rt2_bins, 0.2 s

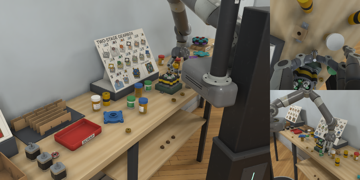R 623 -90 67, 0 0 -100, -54 -84 0, 6, tips 0 -17 158, 30 98 176, 0 12 160, -30 102 174. Base. Camera -662 644 647, 85 -29 -44, -32 -95 1

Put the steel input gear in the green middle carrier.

0 125 133 160 128 128 123 255 128 128 128 128 128 128 128 128 128 128 127 129 128 128 128
